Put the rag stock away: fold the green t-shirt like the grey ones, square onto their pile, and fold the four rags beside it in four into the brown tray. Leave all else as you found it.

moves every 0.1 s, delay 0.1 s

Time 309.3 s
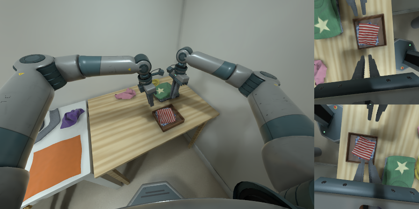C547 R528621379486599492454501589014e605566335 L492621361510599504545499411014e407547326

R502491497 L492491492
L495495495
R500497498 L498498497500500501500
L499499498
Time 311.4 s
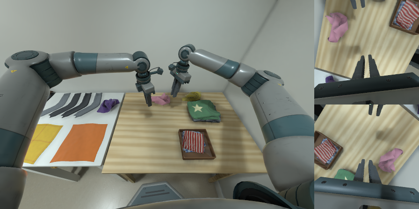C547 R529619378485599492454500589014e608565330 L490618358507600504546500411014e406544325

B507494517
hold
hold
hold
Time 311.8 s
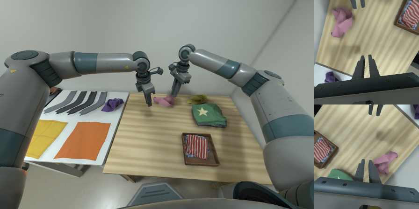C547 R529618378485599492454500589014e607565333 L490618358507600504546500411014e405543325

hold
hold
hold
hold
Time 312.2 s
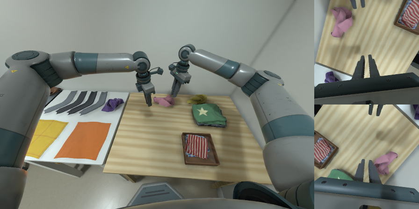C547 R529619378485599492454500589014e607565334 L490618358507600504546500411014e405544325

hold
hold
hold
R499499499500500500514 L499499499500500500522
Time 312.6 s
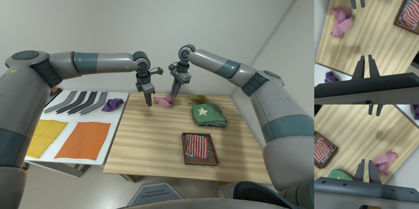C547 R529618378485599492454500589014e607565334 L490618358507600504546500411014e405544326

R499499499500501500500
R499499499500503499500 L498499498
R498499500500505498500 L497499498500501499500
R497499501500508498500 L496499497
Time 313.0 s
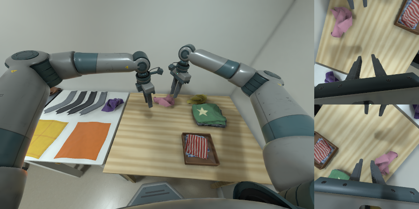C547 R529619378485599492456500590028e607565334 L489618358507600504546500411036e405544325

R496500503500511497500 L495499497500502499500
R496500504500513497500 L494500497499502499500
R496501504499516496500 L492500496499503498500
R495501505499518496500 L491500496499503498500
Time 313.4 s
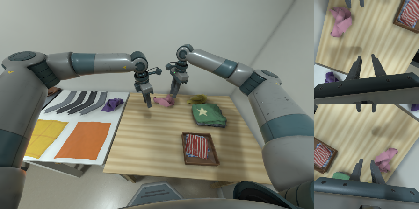C547 R528619379487599494468502595028e605565335 L488618357509600503544499410036e403544325

R494502505500519495500 L490499496500503497500
R494502505500520495500 L491499496500503497500
R494503505501520496500 L491499496499503497500
R495503505500520496500 L491500495499504498500
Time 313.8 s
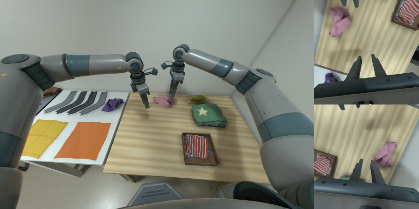C547 R526620381491600495490504599028e602565336 L485619356512599502540497408036e399545323

R495504506501520496500 L491500495499504498500
R495504506500520496500 L491500495500504497500
R495504505501520497500 L491500496500503497500
R495504505501520497500 L491500496500503497500
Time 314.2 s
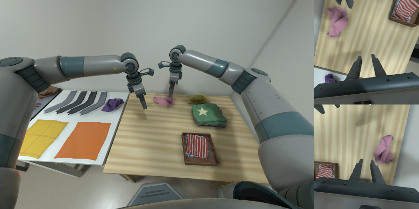C547 R524622384495600497515504599028e598565338 L482619355515599501536495407036e395547321

R495505505501520497500e488501504 L491500496500503497500
R495506506500520497500e487500504 L491500495500503497500
R495506506501520498500e488500504 L491500495500504497500
R495506506501520498500 L491500495500504497500
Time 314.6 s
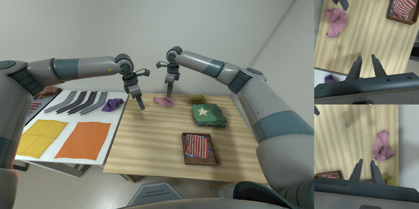C547 R523624386498600498538502593028e595565339 L479619354519598500532494406036e390548319

R495506505501520498500 L492500496500504497500
R495506505501520499500 L492500496500503497500
R496506506501521499500 L492500496500503496500
R496506506501521499500 L492500495500503496500
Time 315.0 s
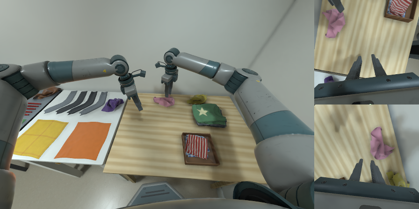C547 R521626388500600500559501581028e592566340 L476620353522598499528493404036e386550316

R495507506500520499500 L492500495500503496500
R495507505500520500500 L492500495501504497500
R495507506500521500500 L492500496501504497500
R496507506500522500500 L492500496501503496500
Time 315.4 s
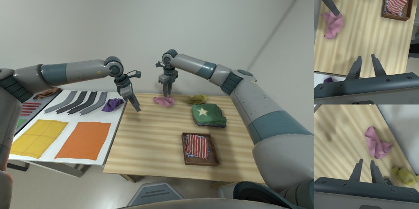C547 R520629391500600500577500564028e589568341 L473620352526596499524492403036e381552313

R495508507501523500500 L492500495500503496500
R495508507501523500500 L492500495500503496500
R495509507501523500500 L493500495501503496500
R496509507500523500500e488504502 L493501495501503496500
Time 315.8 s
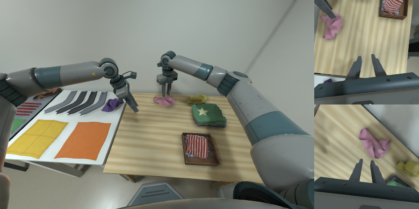C547 R518632393500600500591500541028e586570341 L471620351531595498520492402036e377554310

R496511507500524500500 L493501495501503496500
R496511507500524500500 L493501495501503495500
R496512507500523500500 L493501496501503495500
R496512507501522500500 L493501495501504495500
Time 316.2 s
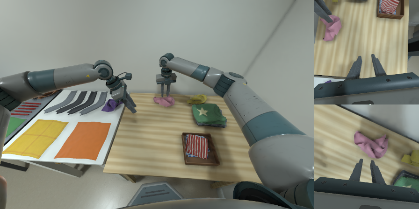C547 R517636396500600499599500514028e582571342 L468621349536593498516492402036e372556307

R495513507501521500500 L493501496501504495500
R496514506501520500500 L493501495501504495500
R497516506500519500500 L492501495501503495500
R497517505500518500500 L492501494502503496500
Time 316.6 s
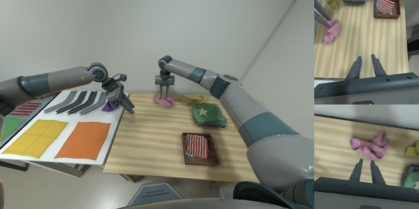C547 R515641399500600500599500489028e579574342 L466621348541591497511492401036e368559303

R497517504500516500500 L492501495502504495500
R498518504501514500500 L492501495502504495500
R498522503501511500500 L492502494502505495500
R498525503501510501500e490511499 L492502494502505495500
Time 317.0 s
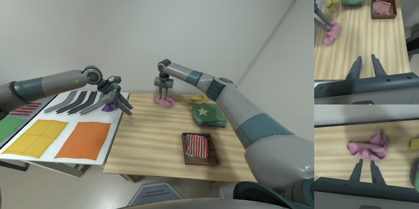C547 R514647401501600499596499471028e575578342 L463622347546589498506494400036e364561298

R498528502501508500500 L492502494502505495500
R499529502501507500500 L492502494502504496500
R500527500500504500500 L494501495502504496500
R500523500500503501500 L495501495502503497500
